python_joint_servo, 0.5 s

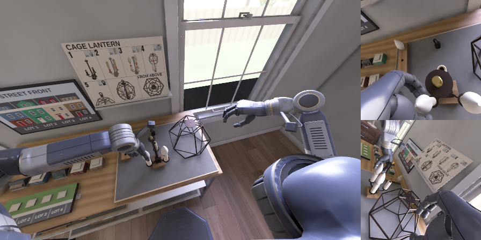R joints 97 57 -60 105 107 -87 -47, 383 -333 314, 22 26 -94, 60 72 35, 36, tips 15 21 124, 23 72 125, 6 72 125, -10 40 66, -21 39 59. L joints 32 84 -100 111 62 -81 110, 408 66 172, -26 -26 -93, -86 -38 34, 40, tips 15 -19 125, 23 -74 125, 6 -74 125, -10 -40 65, -21 -39 59. Torso joints 647. Base. Camera 109 -23 707, 65 -19 -74, -28 -96 0
right.servo_j([1.688, 1.001, -1.042, 1.831, 1.875, -1.519, -0.820])
right.gripper.move(0.036)
right.move_thumb(0.015, 0.021, 0.124)
right.move_index(0.023, 0.072, 0.125)
right.move_middle(0.006, 0.072, 0.125)
right.move_ring(-0.010, 0.040, 0.066)
right.move_little(-0.021, 0.039, 0.059)
left.servo_j([0.567, 1.461, -1.753, 1.937, 1.081, -1.411, 1.914])
left.gripper.move(0.040)
left.move_thumb(0.015, -0.019, 0.125)
left.move_index(0.023, -0.074, 0.125)
left.move_middle(0.006, -0.074, 0.125)
left.move_ring(-0.010, -0.040, 0.065)
left.move_little(-0.021, -0.039, 0.059)
torso.move(0.647)
base.move(0.000, 0.000, 0.000)

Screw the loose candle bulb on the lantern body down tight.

right.servo_j([1.688, 1.004, -1.040, 1.831, 1.878, -1.519, -0.816])
right.gripper.move(0.035)
right.move_thumb(0.016, 0.021, 0.124)
right.move_little(-0.022, 0.040, 0.059)
left.servo_j([0.404, 1.372, -1.674, 1.866, 1.128, -1.768, 2.809])
left.gripper.move(0.031)
left.move_thumb(0.015, -0.025, 0.125)
left.move_index(0.023, -0.070, 0.125)
left.move_middle(0.006, -0.070, 0.125)
torso.move(0.645)
